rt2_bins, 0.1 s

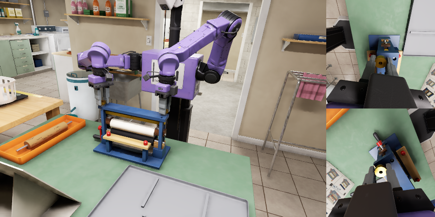R 511 -163 240, 0 0 -100, -93 36 0, 28. L 460 118 239, 0 0 -100, 99 -13 0, 27. Base. Camera 1193 381 586, -86 -32 -40, -37 93 6

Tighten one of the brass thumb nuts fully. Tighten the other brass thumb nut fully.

0 128 128 128 128 128 86 204 128 128 128 128 128 86 203 128 128 128
